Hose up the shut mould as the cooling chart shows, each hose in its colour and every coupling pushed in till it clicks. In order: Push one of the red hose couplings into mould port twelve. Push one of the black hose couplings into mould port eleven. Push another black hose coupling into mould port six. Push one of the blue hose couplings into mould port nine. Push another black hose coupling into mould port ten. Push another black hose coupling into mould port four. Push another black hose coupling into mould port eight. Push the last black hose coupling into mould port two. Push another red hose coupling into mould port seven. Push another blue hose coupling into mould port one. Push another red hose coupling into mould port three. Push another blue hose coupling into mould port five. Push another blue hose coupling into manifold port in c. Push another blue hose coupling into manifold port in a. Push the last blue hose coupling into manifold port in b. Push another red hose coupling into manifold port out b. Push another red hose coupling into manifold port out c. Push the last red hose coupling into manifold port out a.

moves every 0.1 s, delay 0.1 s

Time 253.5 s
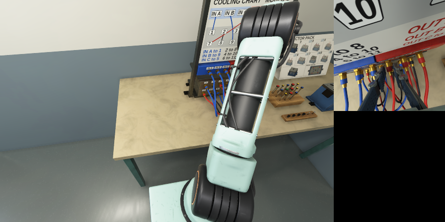C550 R601616418495594535599500514025e553530326 E491550

R519467466500500500525
R525467467
R529469467
R532471468
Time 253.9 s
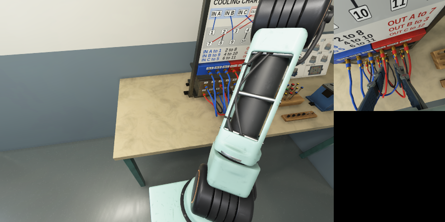C550 R609602405495594535599500514035e554521316 E491550

R533472468
R530476472
R526479476
R516487485
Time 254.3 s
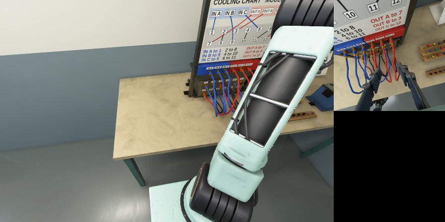C550 R622590391495594535599500514050e559518309 E491550

R507494494
R501499500
hold
hold
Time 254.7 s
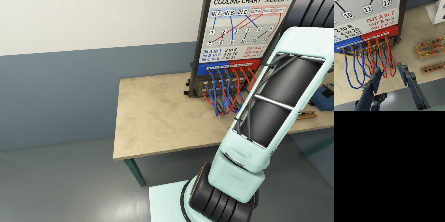C550 R627586387495594535599500514050e561518308 E491550

hold
hold
hold
hold
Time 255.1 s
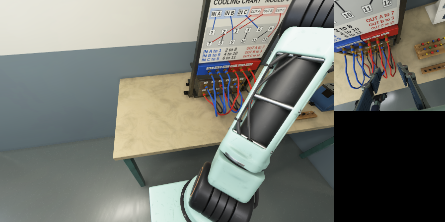C550 R627586387495594535599500514050e561518308 E491550

hold
hold
hold
hold
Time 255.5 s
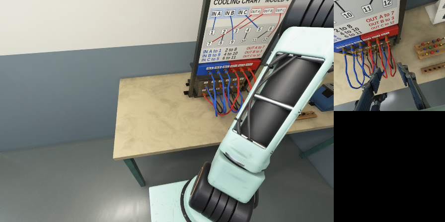C550 R627586387495594535599500514050e561518308 E491550

done
